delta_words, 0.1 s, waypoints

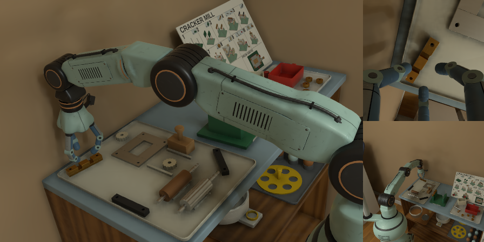R -337 646 948, -5 100 8, 66 10 -75, 43, tips 0 -30 147, 25 15 147, -25 15 147. Base. Camera 713, -5 52 86, 100 9 0

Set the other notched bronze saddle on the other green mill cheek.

R down 3 tipaway 0 close 1t500500500i500500500m501499500 B499500500
